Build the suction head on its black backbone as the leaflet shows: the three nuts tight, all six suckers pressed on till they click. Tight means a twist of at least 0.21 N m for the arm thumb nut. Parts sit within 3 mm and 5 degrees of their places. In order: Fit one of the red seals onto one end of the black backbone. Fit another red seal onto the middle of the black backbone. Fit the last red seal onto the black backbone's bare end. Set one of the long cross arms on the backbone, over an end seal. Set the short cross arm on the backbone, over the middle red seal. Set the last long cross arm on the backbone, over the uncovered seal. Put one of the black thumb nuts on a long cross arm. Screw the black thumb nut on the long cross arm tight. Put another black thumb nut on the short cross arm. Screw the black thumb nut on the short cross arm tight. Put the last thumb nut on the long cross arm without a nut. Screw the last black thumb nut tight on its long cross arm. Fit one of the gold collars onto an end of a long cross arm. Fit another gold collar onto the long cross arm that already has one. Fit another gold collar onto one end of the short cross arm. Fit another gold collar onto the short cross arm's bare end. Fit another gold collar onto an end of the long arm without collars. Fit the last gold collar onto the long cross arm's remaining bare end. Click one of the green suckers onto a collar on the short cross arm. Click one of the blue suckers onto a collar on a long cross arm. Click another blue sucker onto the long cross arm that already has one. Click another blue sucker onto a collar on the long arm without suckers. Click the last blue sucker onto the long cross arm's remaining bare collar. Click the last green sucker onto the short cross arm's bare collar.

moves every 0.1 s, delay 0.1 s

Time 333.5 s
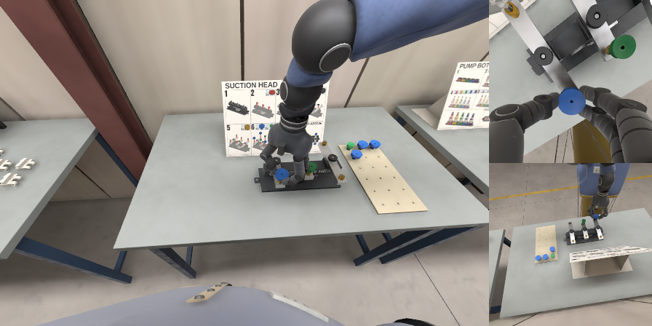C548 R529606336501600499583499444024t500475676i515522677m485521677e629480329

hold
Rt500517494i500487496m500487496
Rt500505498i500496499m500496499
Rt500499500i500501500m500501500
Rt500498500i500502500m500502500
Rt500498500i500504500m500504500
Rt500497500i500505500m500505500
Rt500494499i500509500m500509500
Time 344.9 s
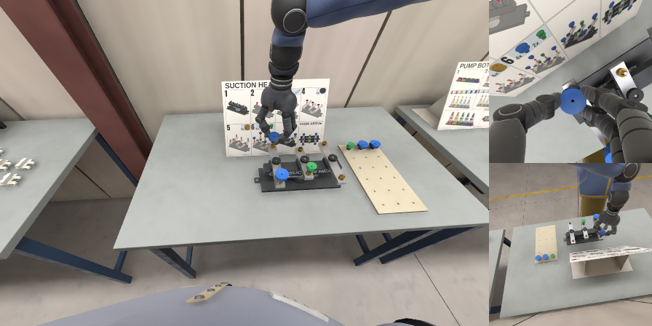C548 R527601376500600500583500445022t500478676i515523677m485522677e621482335

hold
hold
R499500498
R499502498
R499503498
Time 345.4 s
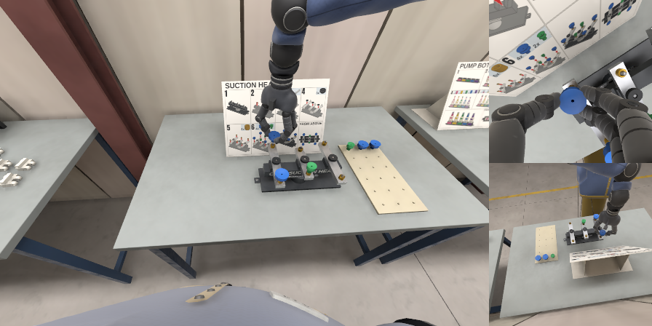C548 R527601376500600500583500445023t500477676i515523677m485522677e621483335

R499503499e500501501
R499503499
R498503499
R499505499
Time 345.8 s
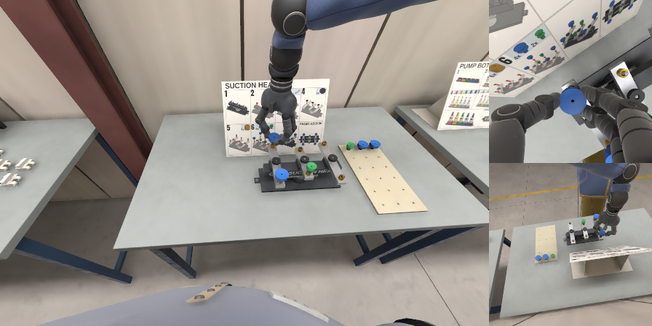C548 R527603376500600500583500445023t500477676i515523677m485522677e621483335

R499505499
R499505499
R499505498
R499505498
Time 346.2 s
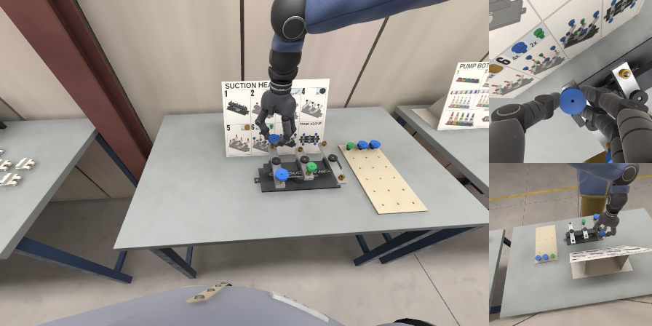C548 R527605376500600500583500445023t500477676i515523677m485522677e621484336

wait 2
R498503498
R499505498
R499506498
R499508498t500524490m500484494
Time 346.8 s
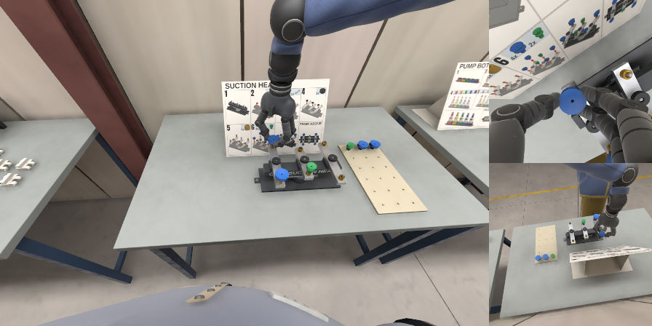C548 R527606376500600500583500445023t500476676i515523677m485521677e621484337

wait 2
R499504498
R499502498
R499499498
R499497498
